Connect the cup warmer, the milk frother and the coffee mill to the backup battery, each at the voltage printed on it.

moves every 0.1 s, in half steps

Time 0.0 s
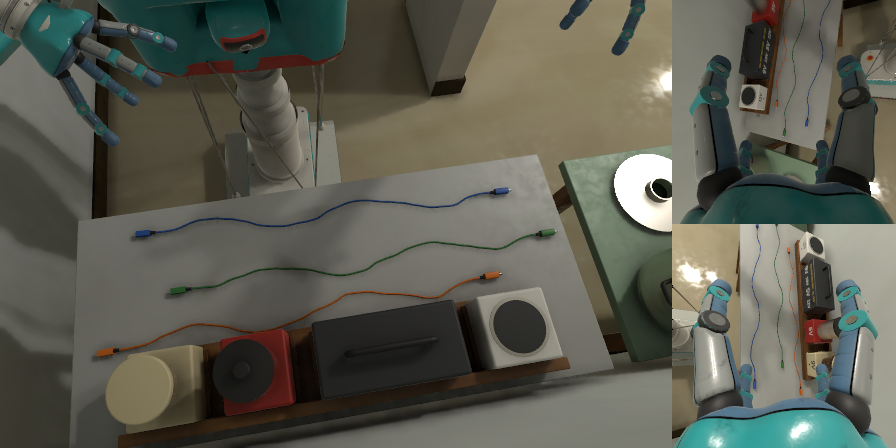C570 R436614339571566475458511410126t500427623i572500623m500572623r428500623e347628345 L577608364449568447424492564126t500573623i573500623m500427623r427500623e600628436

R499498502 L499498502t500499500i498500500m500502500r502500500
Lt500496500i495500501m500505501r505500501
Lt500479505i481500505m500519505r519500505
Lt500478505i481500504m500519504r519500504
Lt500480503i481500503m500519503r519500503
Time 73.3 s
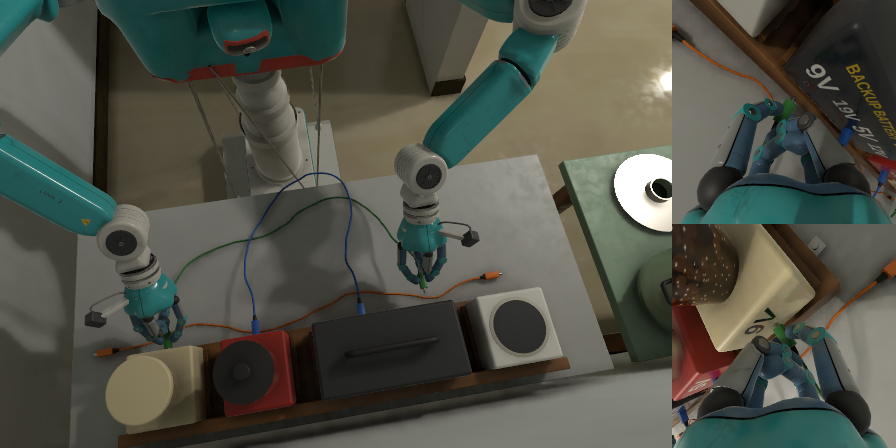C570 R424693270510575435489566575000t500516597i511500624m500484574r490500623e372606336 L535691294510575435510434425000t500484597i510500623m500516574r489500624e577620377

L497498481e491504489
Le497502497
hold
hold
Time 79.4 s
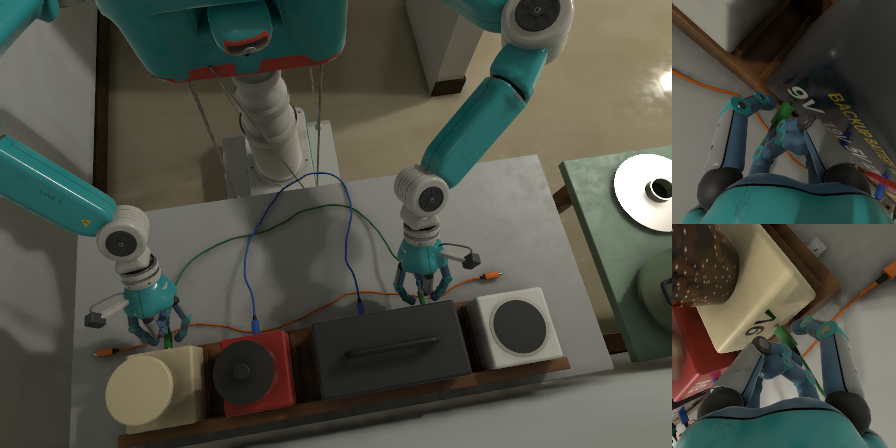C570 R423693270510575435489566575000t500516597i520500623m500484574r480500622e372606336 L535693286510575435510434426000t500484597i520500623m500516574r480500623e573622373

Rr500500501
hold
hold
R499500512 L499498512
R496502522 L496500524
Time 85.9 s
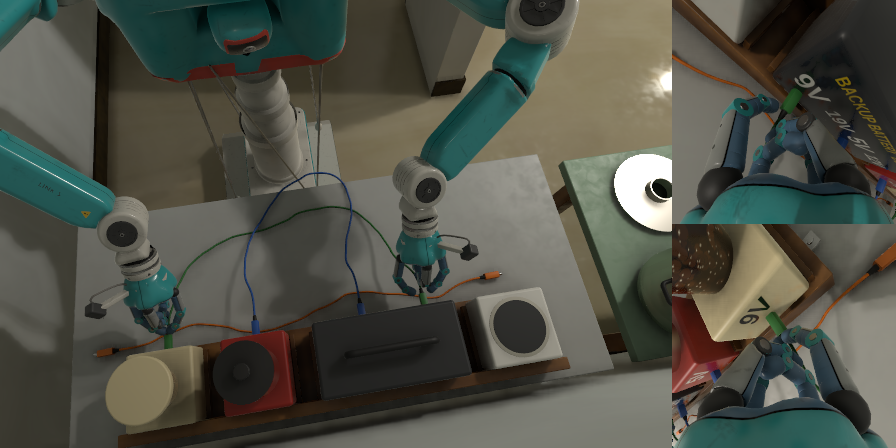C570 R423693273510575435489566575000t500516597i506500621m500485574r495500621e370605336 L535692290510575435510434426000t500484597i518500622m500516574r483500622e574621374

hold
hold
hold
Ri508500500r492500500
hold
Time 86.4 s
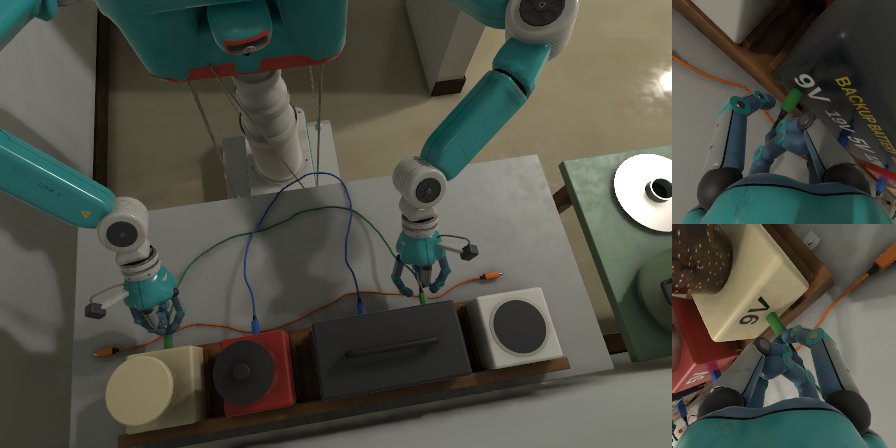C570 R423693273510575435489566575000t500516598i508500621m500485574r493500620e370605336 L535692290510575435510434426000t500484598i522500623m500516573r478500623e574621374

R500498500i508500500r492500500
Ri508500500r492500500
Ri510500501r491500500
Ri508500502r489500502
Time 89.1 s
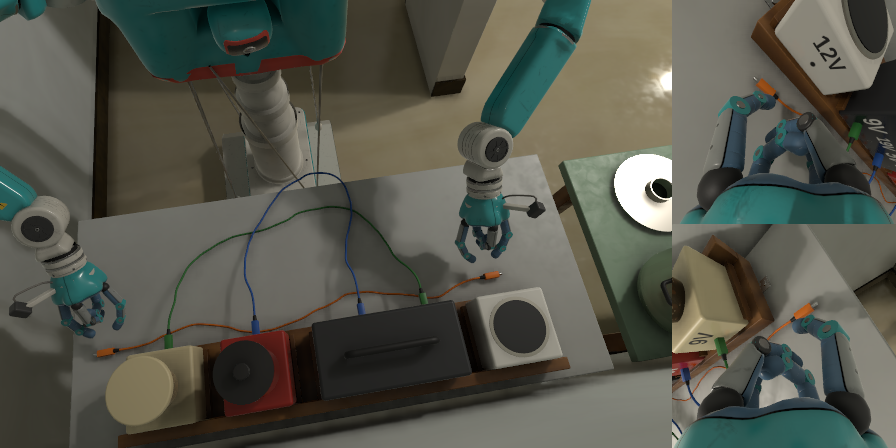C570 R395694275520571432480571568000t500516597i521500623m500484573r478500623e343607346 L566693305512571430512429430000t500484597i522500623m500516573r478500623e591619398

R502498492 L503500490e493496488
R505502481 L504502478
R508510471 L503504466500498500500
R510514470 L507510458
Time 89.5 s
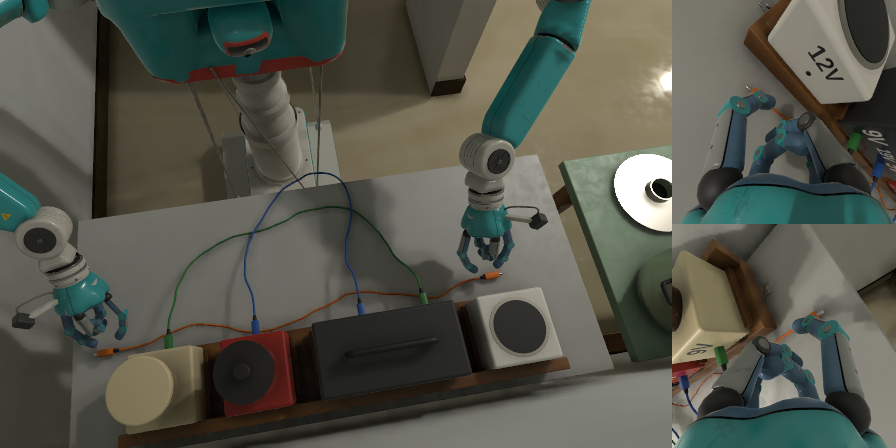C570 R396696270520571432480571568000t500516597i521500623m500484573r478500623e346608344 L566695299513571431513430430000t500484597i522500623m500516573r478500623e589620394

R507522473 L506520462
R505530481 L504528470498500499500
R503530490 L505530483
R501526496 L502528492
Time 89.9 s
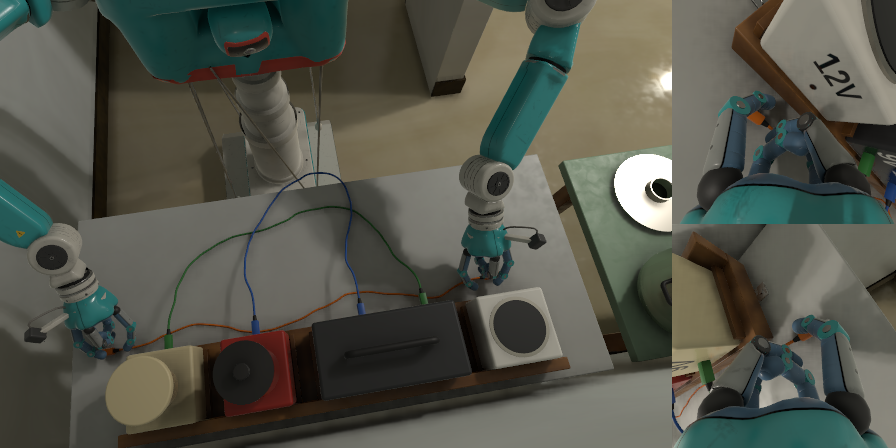C570 R397702266520571432480571568000t500516597i521500623m500484573r478500623e350614341 L568702293513571430513429431000t500484597i522500623m500516573r478500623e586625389

R500518500 L502522499
R499512502 L499516502
hold
Ri501500500 L499498504
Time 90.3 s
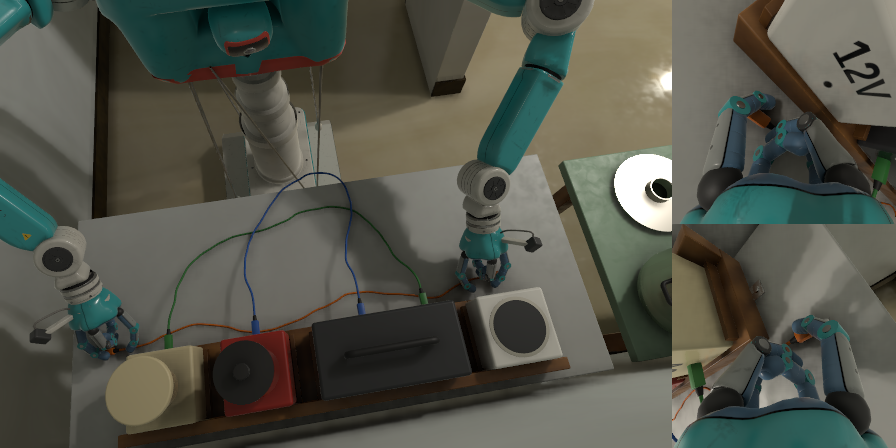C570 R397704266520570432479571567000t500516597i521500623m500484573r478500623e350617340 L567705293513570430513429431000t500484597i522500623m500516573r478500623e586628388

R497502510 L496496513
R495502519 L494498528e508490515
R490502528i502500500 L494498544
R488504534i502500501 L489498553
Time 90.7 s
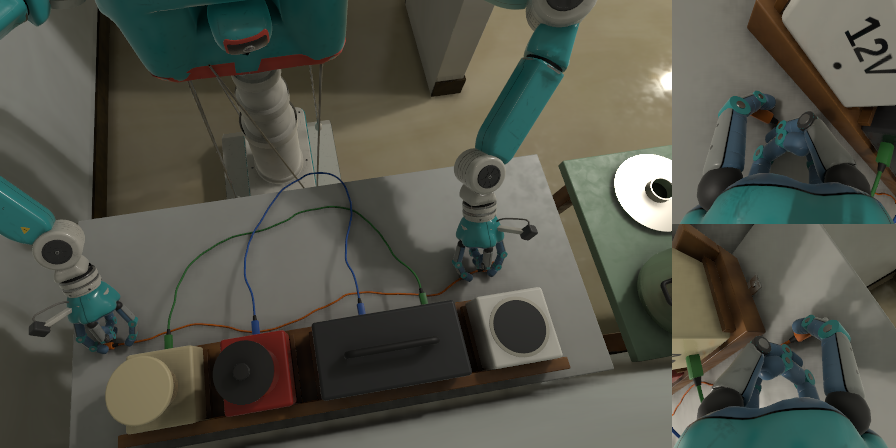C570 R396704269520570432479571567000t500516597i521500623m500484573r478500623e348616341 L566705301513570430513429431000t500484598i522500623m500516573r478500623e588626391

R488504536 L488498557
R487504538i502500502 L489498555
R488504534 L491496549
R492504529 L491496541
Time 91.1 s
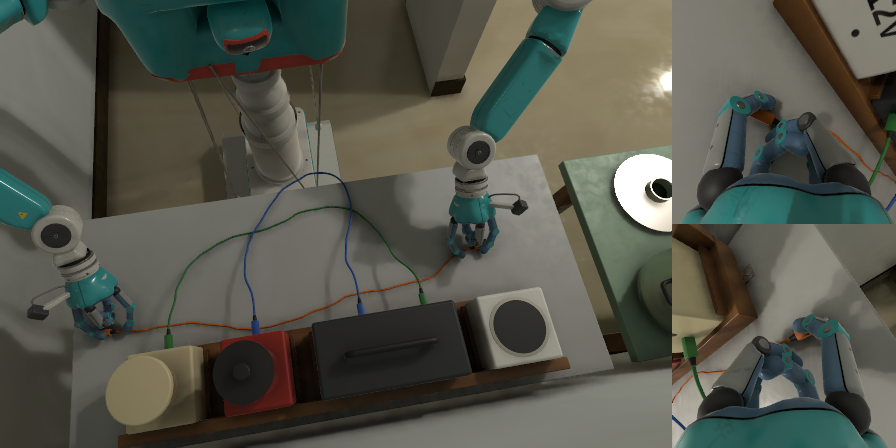C570 R394704275520570432479571567000t500516597i522500624m500484573r478500623e343616344 L564705312513570430513429431000t500484597i522500623m500516573r478500623e592626399

R494504523i500500501 L494498529
R493506519i499500500 L497500520
Ri499500499 L497498510
Ri499500498
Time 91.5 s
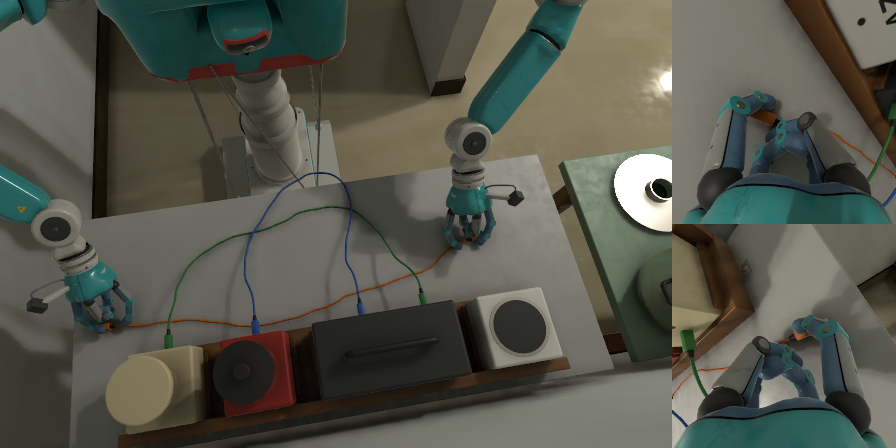C570 R394704278520570432479571567000t500516597i521500623m500484573r478500623e341616345 L564705315513570430513429431000t500484597i522500623m500516573r478500623e593626402

hold
hold
Ri501500500 L499496502
Ri502500502
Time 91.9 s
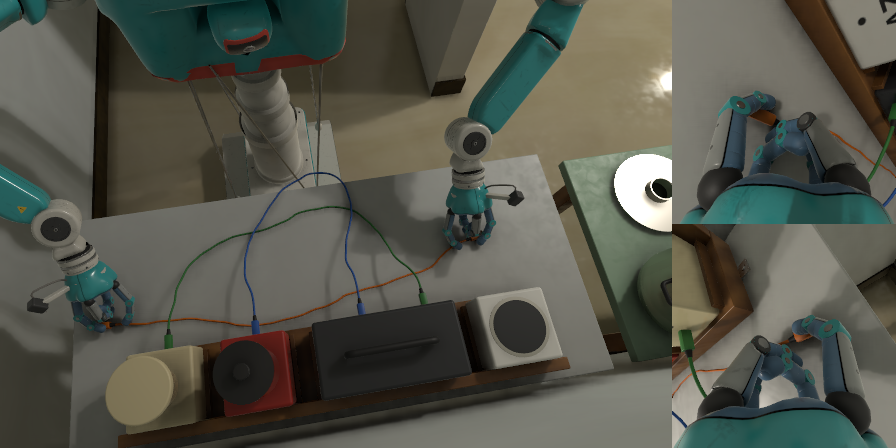C570 R394704278520570432479571567000t500516597i521500622m500484573r478500623e341616345 L563705315513570430513429431000t500484597i522500623m500516573r478500623e593626402

hold
Ri502500503
Ri502500503
hold
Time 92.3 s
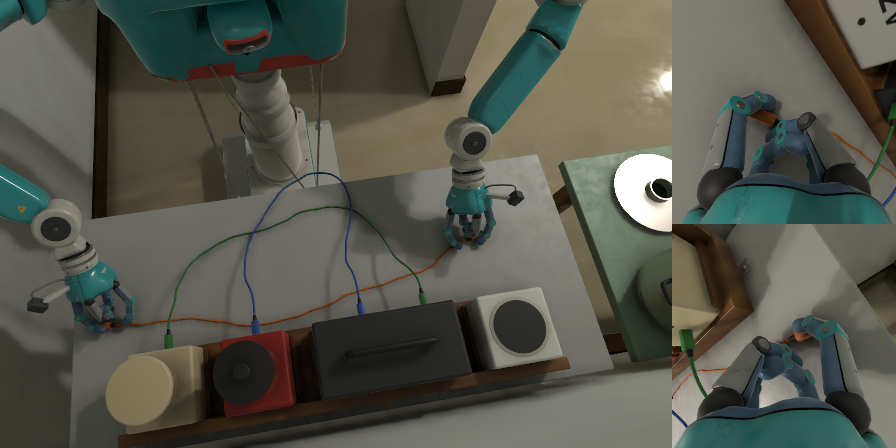C570 R394704278520570432479571567000t500516597i522500624m500484573r478500623e341616345 L563705315513570430513429431000t500484597i522500623m500516573r478500623e593626402

R499502504 L500496500
R500482500i502500500e500504500 L499478498e497482497
R501458496502504499500i502500498e505462505 L500454494502498499500
R505450497503526497500 L495448495502478501500
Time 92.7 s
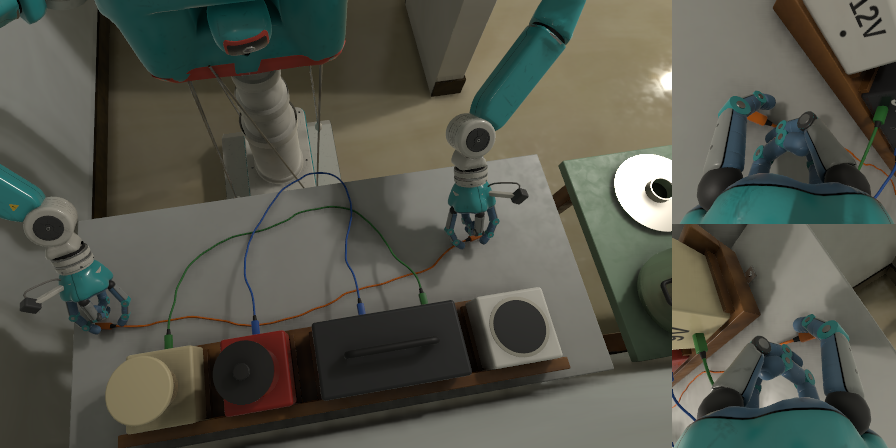C570 R393699277518571432483571569000t500516597i523500624m500484573r478500623e341613346 L564699314515571431515429431000t500484598i522500623m500516573r478500623e593622402

R513460504503552497500i499500499 L490462499501452502500
R514478508505568497500 L485478500501438502500
R512492510505574497500 L482490503501432502500e463514430
R511498511503574497500 L484496506501430502500e456516426
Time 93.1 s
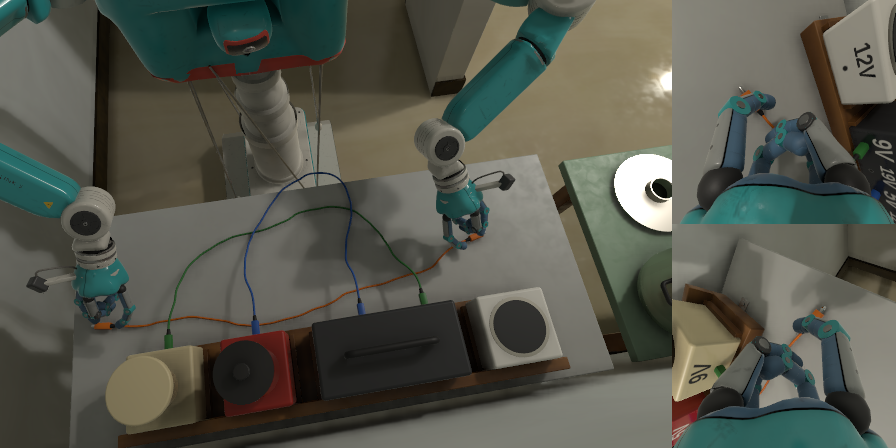C570 R396695278484573433520568570000t500516597i522500623m500484573r478500623e352610341 L561695315543572446546431444000t500484597i522500623m500516573r478500623e588624391

R513500512503574497500 L484498506501432502500e455520431
R511502511504574499500 L484502506503432503500e453524437
R512500510504572499500 L486502505501432502500e451524443
R511504511503572497500 L486504506501432502500e450526447
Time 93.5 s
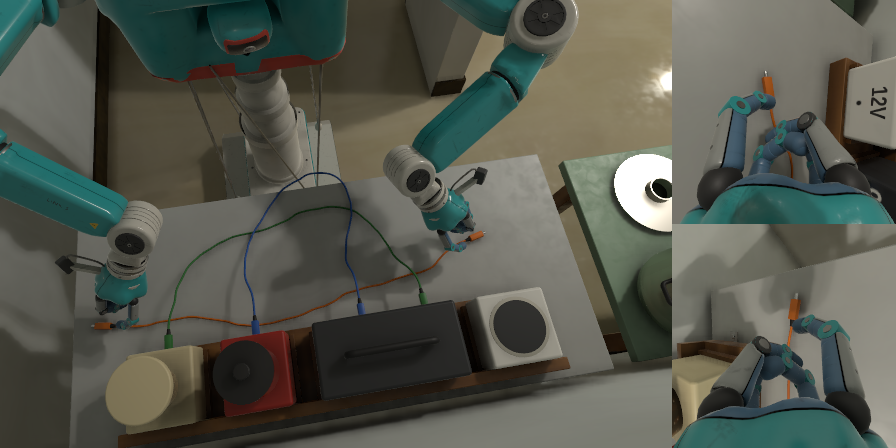C570 R397696281453575453555567550000t500516597i522500623m500484573r478500623e368614334 L559696317562574475569433474000t500484597i522500623m500516573r478500623e578628377

R509504511503572497500 L486502505501432502500
R508504510504566499500 L489500503501438502500
R508500508502556499500 L491500504501448502500
R504500507502542499500 L495502505501462502500
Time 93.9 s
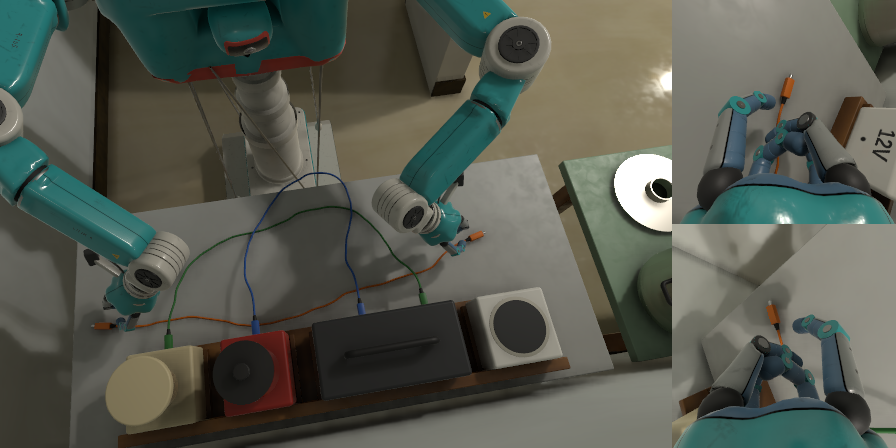C570 R399697283438576481573565521000t500516597i522500623m500484573r478500623e380622332 L557697318566575504575434505000t500484597i522500623m500516573r478500623e568633369

R501500504501528498500 L495500505499474502500e481502486
R501500502500514500500 L497498503500486500500
hold
hold
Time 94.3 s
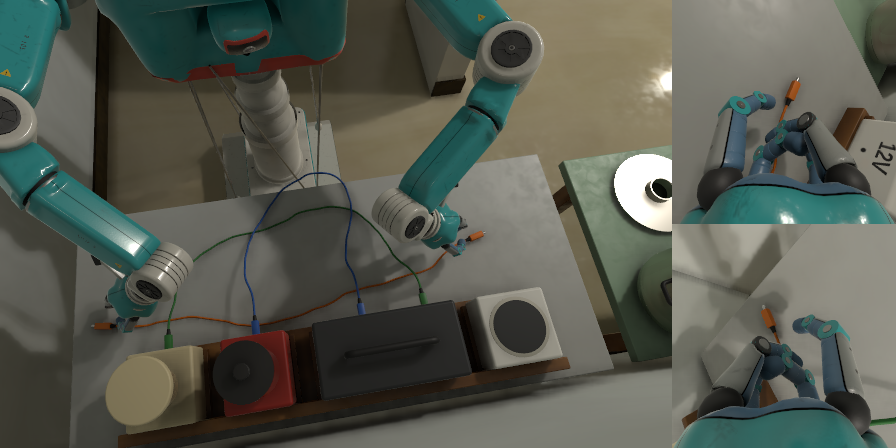C570 R399698283436576487575565514000t500516597i522500623m500484573r478500623e383624332 L556697318565575511575434511000t500484597i522500623m500516573r478500623e566634367

R499496502500500500500
hold
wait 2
R491498493500504500500 L508500500500494500500
R483502487500510500500 L519502499500488500500
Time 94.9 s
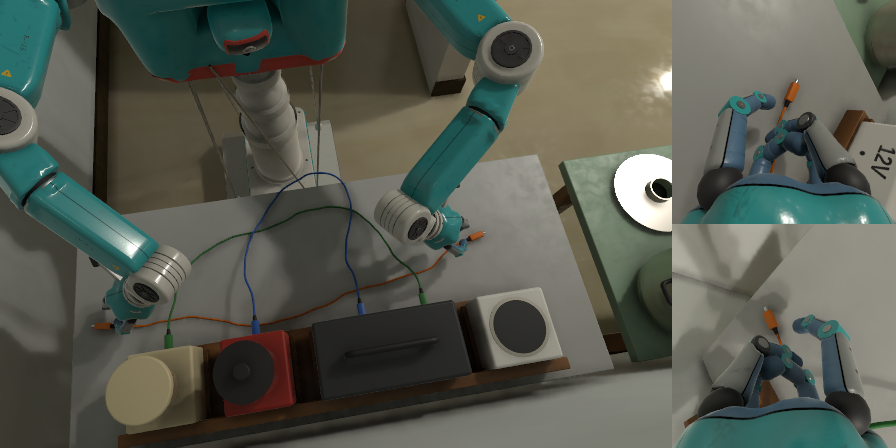C570 R398697283436576488575565513000t500516597i522500623m500484573r478500623e383624332 L557697318565575512574434513000t500484597i522500623m500516573r478500623e566634367

R476508481500516500500 L525506499500482500500
R473510478499518502500 L532510498498480499500
R471514477499518502500 L532516498498480499500
R472518480500514500500 L529520500500484500500
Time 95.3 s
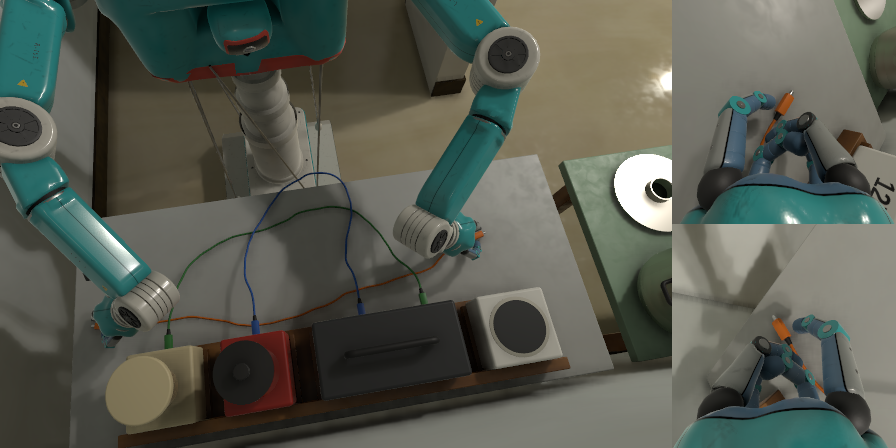C570 R392701277434576498575566502000t500516597i522500623m500484573r478500623e386630332 L564701317562575522571434524000t500484597i522500623m500516573r478500623e565636367

R477522487500508500500 L520522501500490500500
R485524496500504500500 L513522504
R492518500 L507518504
R495512503 L503510503
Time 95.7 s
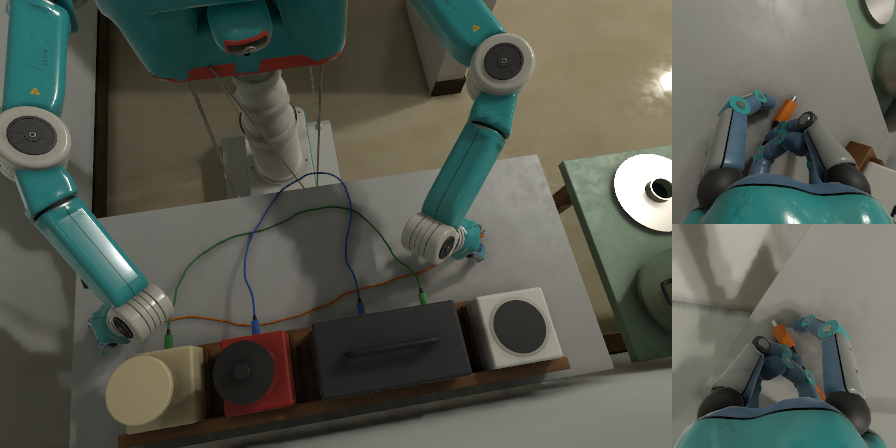C570 R389706276435576500576565500000t500516597i522500623m500484573r478500623e388636332 L567706318561575524571434527000t500484598i522500623m500516573r478500623e565639367

R498506501 L501504502
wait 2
Ri501500501 Li502500501r501500500
Lr501500501
Rr500500501 Li502500502
Ri502500502 Li503500502
Rr499500501
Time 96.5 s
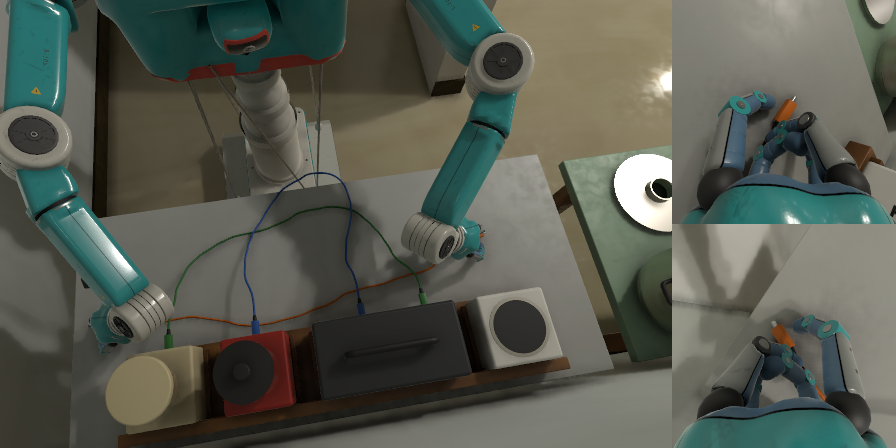C570 R389706276434575500575566500000t500516597i521500623m500484573r479500624e388636332 L567705318561575523571434527000t500484598i522500623m500516573r479500624e565640367

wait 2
R500500500i500500499r499500500 L501500502
R502494501r499500499 L501496502
Ri501500499r498500499 L501494502
R501494502 Li500500499r499500499
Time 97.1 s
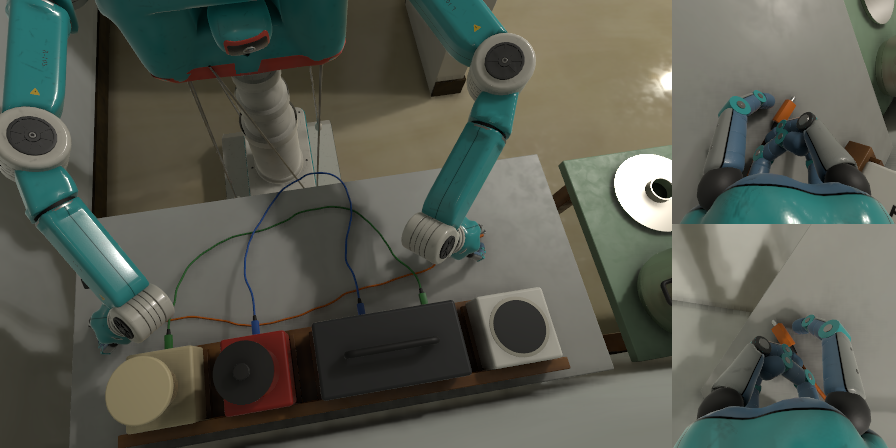C570 R389706276435576500576565501000t500516597i522500622m500484573r478500623e388636332 L567705318561575523571434526000t500484597i523500624m500516573r479500624e565639367

Ri500500501r499500500 Li498500498
Rr501500501 Li498500499
Lt500496496i492500500r508500500
Lt500493488i492500501
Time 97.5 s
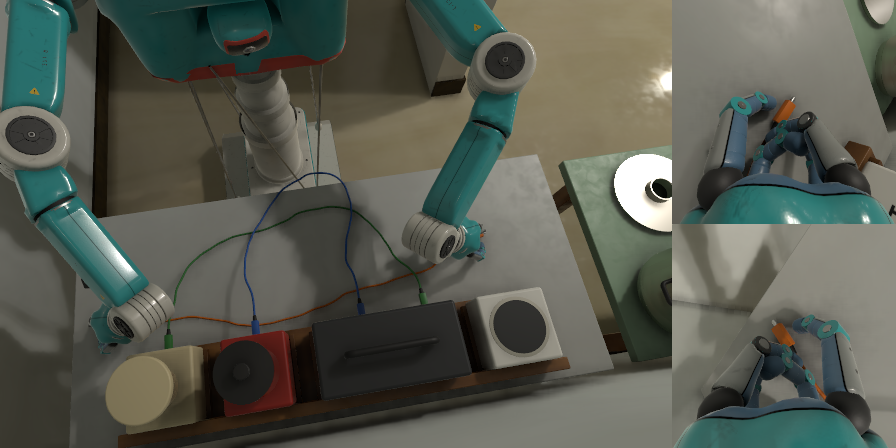C570 R389705276435576500576565500000t500516597i522500623m500484573r478500623e388636332 L567705318561575523571434526000t500484599i519500623m500516573r481500623e565639367

Li491500500r509500500
Li489500497r511500497
Li487500495r512500496
L499498502i487500495r512500496
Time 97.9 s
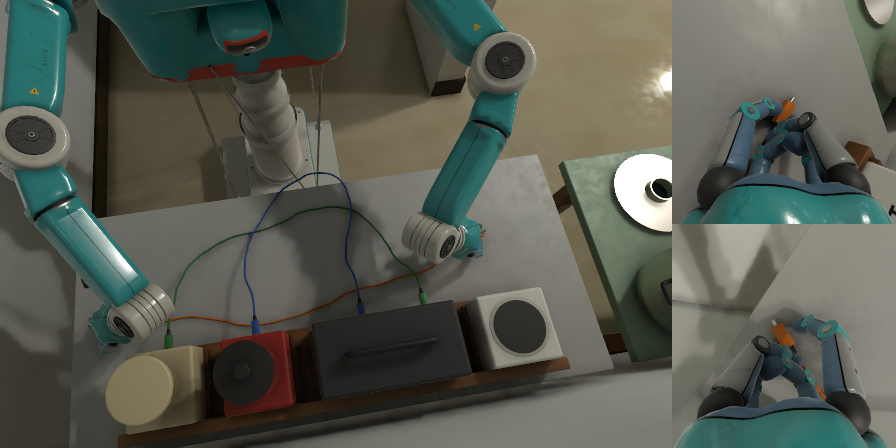C570 R389705276435576500576565500000t500516597i522500623m500484573r479500624e388636332 L567705318561575523571434526000t500484597i511500623m500516573r489500623e565639367

Li487500494r513500495
Li487500494r513500494
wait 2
Ri492500501r508500501
Ri490500499r510500499
Ri489500498r511500498
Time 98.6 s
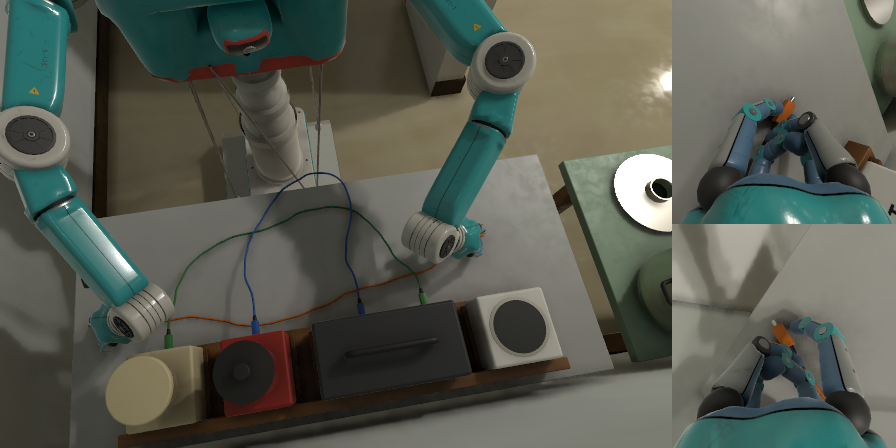C570 R389705276435576500576565500000t500516597i517500624m500484573r483500624e388636332 L567705318561575523571434526000t500484597i510500624m500516573r489500624e565639367

Ri487500496r513500496
Ri488500496r513500496
Ri487500495r513500495
Ri487500494r513500493
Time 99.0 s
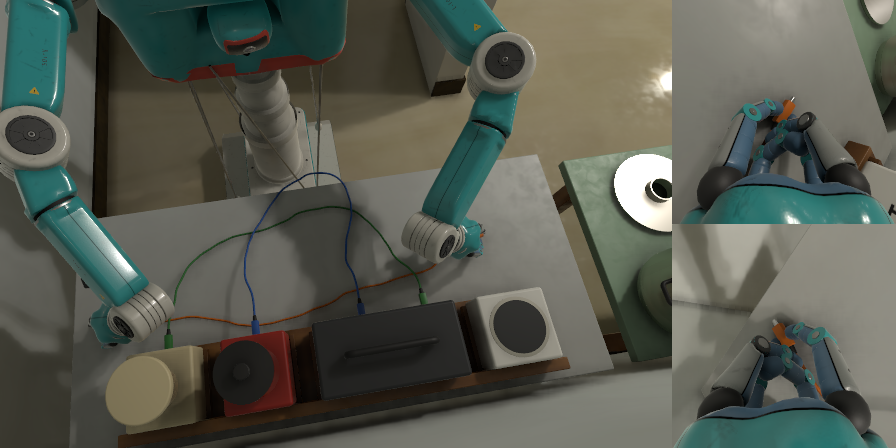C570 R389705276435576499576565500000t500516597i511500624m500484573r489500624e388636332 L567705318561575523571434526000t500484597i510500624m500516573r489500624e565639367

Rr513500493
hold
hold
R499472504 L499476504
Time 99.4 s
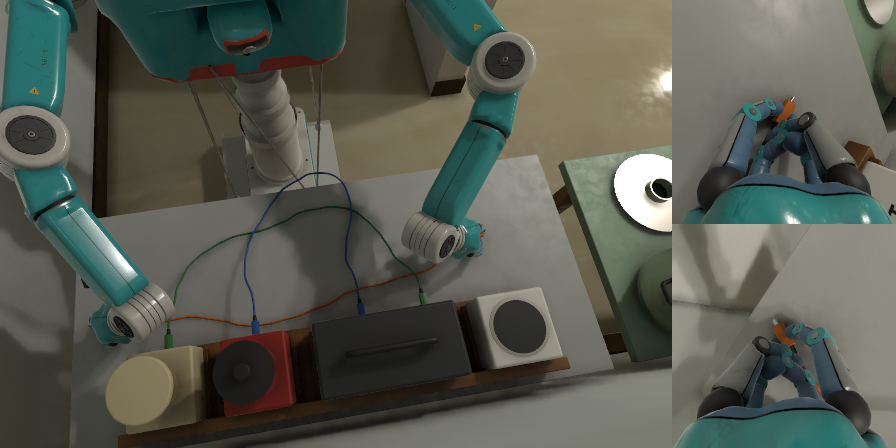C570 R389705276435576499576565500000t500516597i511500624m500484573r489500624e388636332 L567705318561575523571434526000t500484597i510500624m500516573r489500624e565639367

R504446509500496500500e480450497 L498452506499504502500
R526436520498482499500 L500438506498520501500
R550444530498468499500 L502442507500538500500
R566454533499458502500 L503452503501550498500
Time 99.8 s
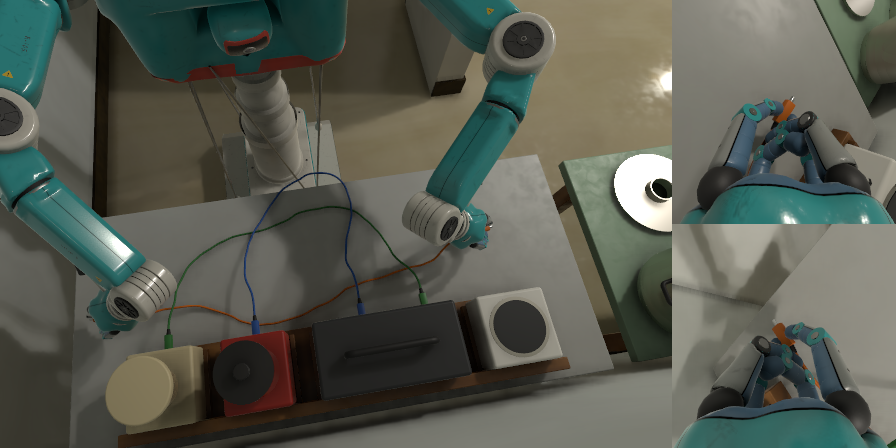C570 R395694280435576490575565510000t500516597i511500624m500484573r490500624e383623332 L567694319564576513574435516000t500484597i510500624m500516573r489500624e571632371

R570468532499454502500 L501464502500554500500
R572474532500454500500 L502472501500558500500
R572478532500454500500 L504478501500560500500e535466539
R572482532500452500500 L506480500500560500500
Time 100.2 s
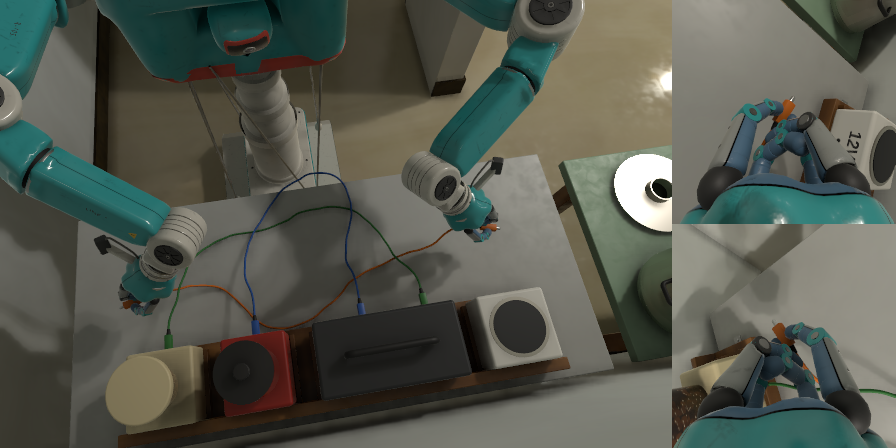C570 R411688286442575468566566536000t500516597i511500624m500484573r490500624e384615333 L568688318564576485574435483000t500484597i510500624m500516573r489500624e579624379

R573484530500452500500e519472505 L506484500500560500500
R573486528500452500500 L506490500500560500500
R573488528500452500500 L507492498500562500500
R573490528500452500500 L507496496500562500500
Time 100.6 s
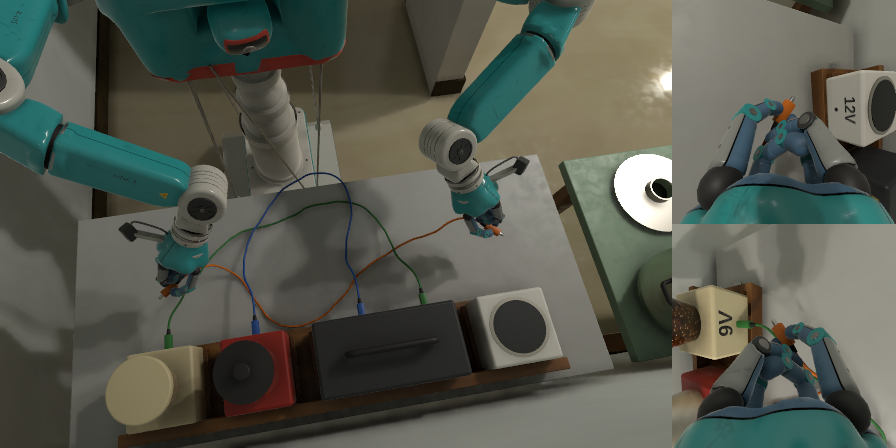C570 R427686292458575450549566557000t500516597i511500624m500484573r490500624e388610334 L569686317550576458558435451000t500484597i510500624m500516573r489500624e587620391

R574492527500452500500 L507498496500560500500
R575494523500452500500 L508502494500560500500
R571496522500452500500 L508506492500560500500
R563498519500458500500 L510506488498554499500
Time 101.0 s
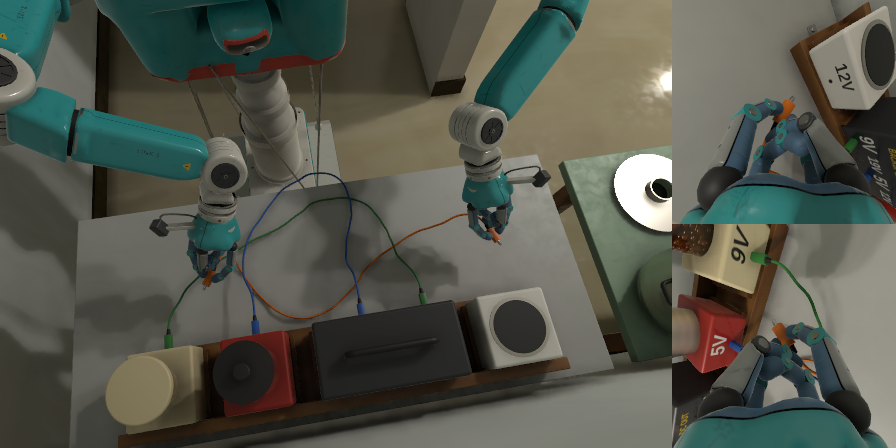C570 R444685296479575438525566571000t500516597i511500624m500484573r490500624e393609334 L570687314526576440530435430000t500484597i510500624m500516573r489500624e593618403

R551498518501466498500e515494504 L508506486498542499500e507492521
R538498513501474498500 L506506485500530500500
R525496509500482500500 L503504488500520500500
R513496506498490499500 L502500494500510500500
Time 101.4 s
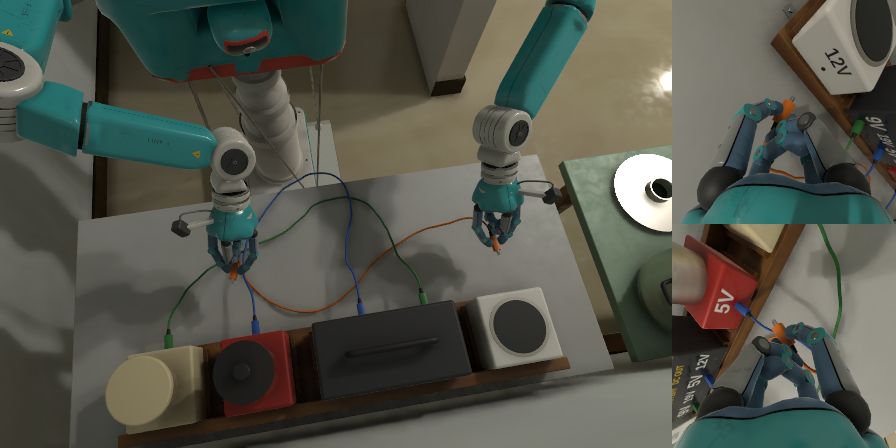C570 R453685299492576435510565575000t500516597i511500624m500484573r490500624e395608335 L570689311511576436512435425000t500484597i510500624m500516573r489500624e594617406

hold
hold
hold
hold
R520500501500496500500
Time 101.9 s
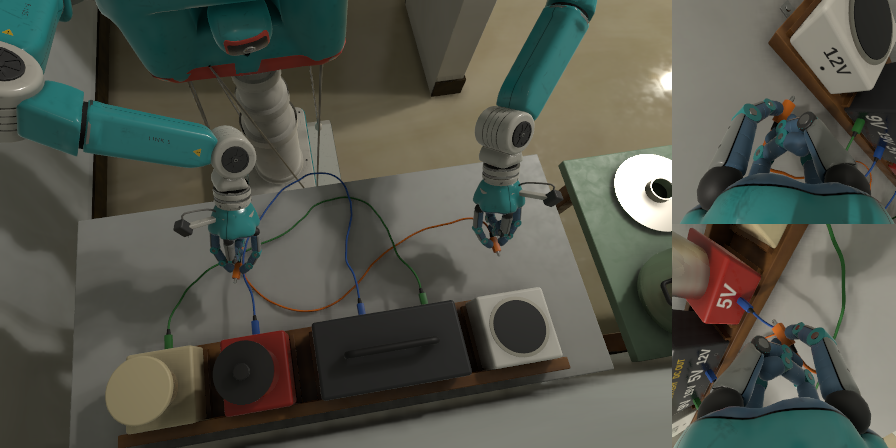C570 R454685299493575435509566575000t500516597i511500624m500484573r490500624e395608335 L571689311510576436511435425000t500484597i510500624m500516573r489500624e594617406

R544502500500490500500
R564506501500484500500
R577508500500482500500
R585508501500480500500
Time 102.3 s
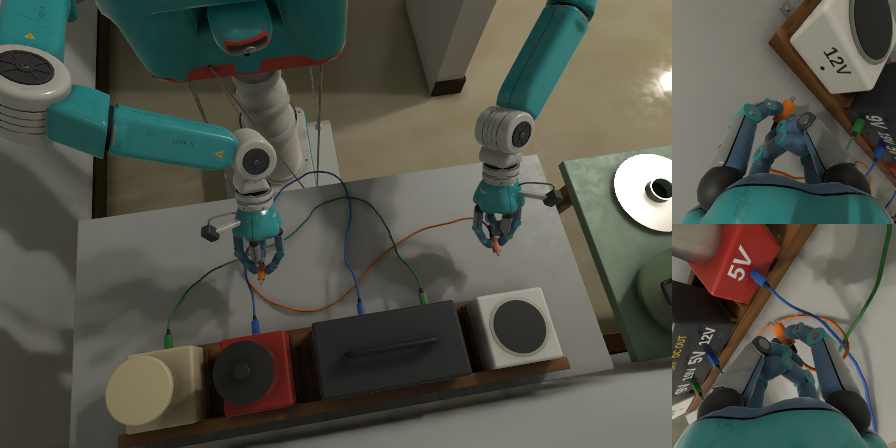C570 R467687299500576435501565576000t500516597i511500624m500484573r490500624e404611336 L570689311510576436511435425000t500484597i510500624m500516573r489500624e594617406

R585506501500478500500
R572506501500480500500
R562504501500484500500
R545502502500490500500
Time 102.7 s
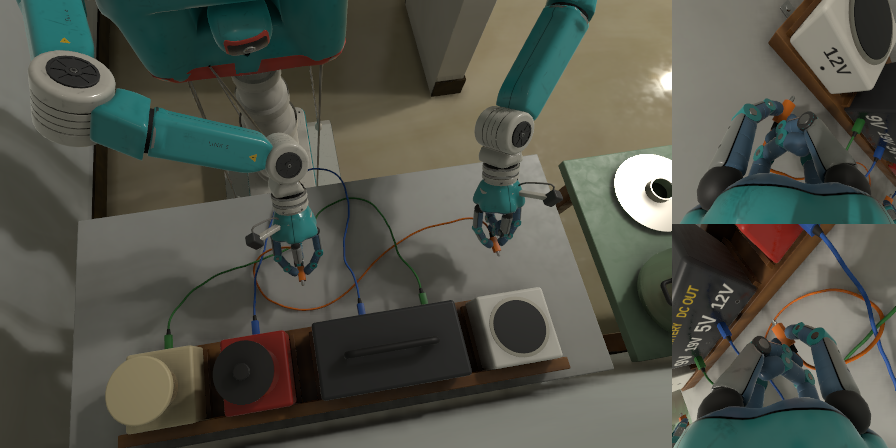C570 R484689299509576436490565575000t500516597i511500624m500484573r490500624e414616339 L571689311510576436511435425000t500484597i510500624m500516572r489500624e594617406

R531500502500492500500
R514498502
hold
hold
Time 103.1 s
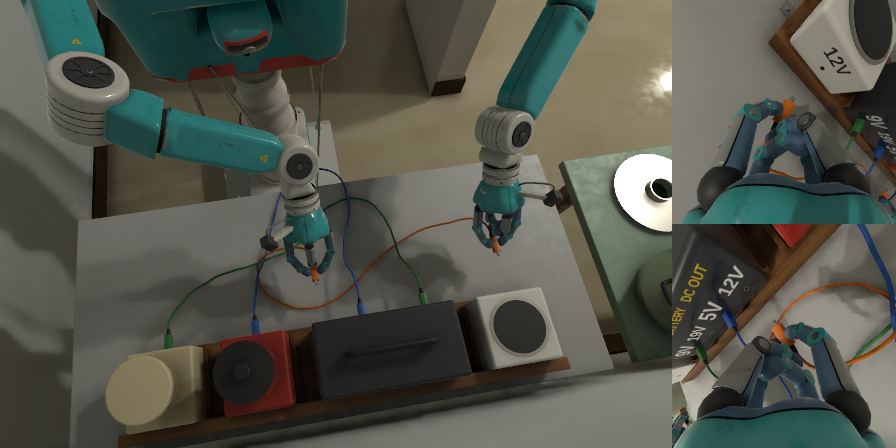C570 R488690299511576436487565575000t500516597i511500624m500484573r490500624e417618340 L571689311510576436511435425000t500484597i510500624m500516573r489500624e594617406

hold
hold
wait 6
R505500491500502500500 L499498489
R510500480 L498500479
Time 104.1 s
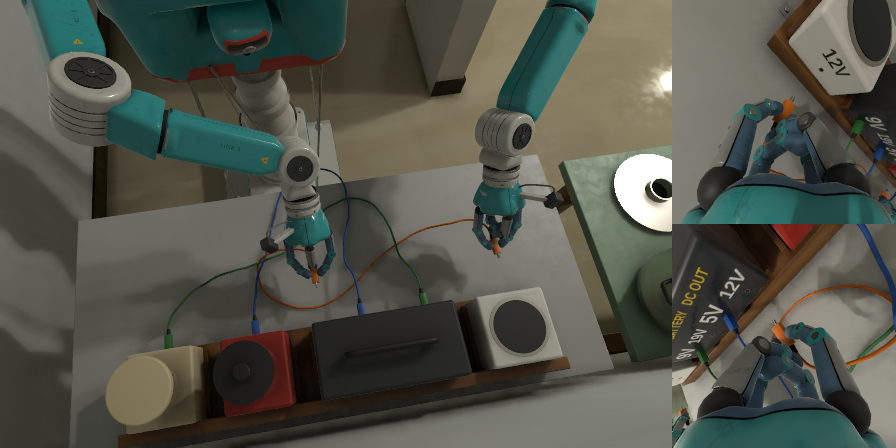C570 R488690297511576436488565575000t500516597i511500624m500484573r490500624e417618340 L570689309510576436511435425000t500484597i510500624m500516573r489500624e594617405

R513502468502502501500 L495502465
R517504461502504499500 L495502457
R518504457502504499500 L494502455
R517502459502504501500 L493502457
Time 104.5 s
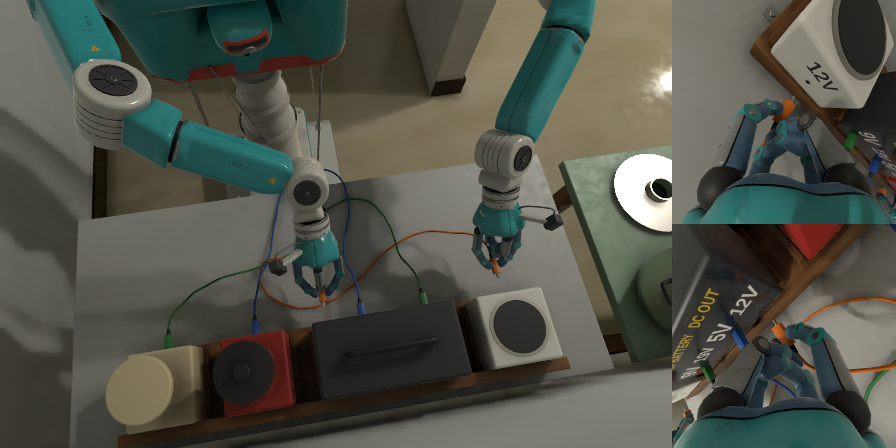C570 R492691288509577437490564577000t500516597i511500624m500484573r490500624e422624342 L569691300510576436511435425000t500484597i510500624m500516573r489500624e591620397

R512502472 L496500470
R506500485500502500500 L497498482
R502496494 Le496498493
hold
